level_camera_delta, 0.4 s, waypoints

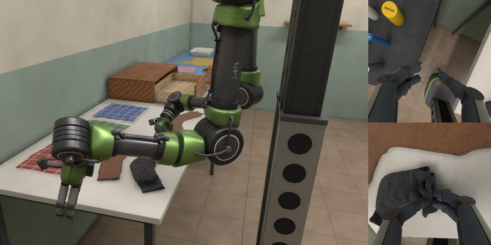R -94 619 1206, -18 95 -25, 54 31 78, 0, tips 0 -6 138, 12 10 142, -12 9 141. L -271 492 645, -21 98 -1, -3 0 100, 34, tips 0 26 145, 12 -25 147, -12 -25 147. Base. Camera 642, 1 37 93, 100 -3 0

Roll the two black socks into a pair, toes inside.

R497501495495501504502t500499503i500499502m500500502 L500500500500500500501t500500500i500500500m500500500 B500500500
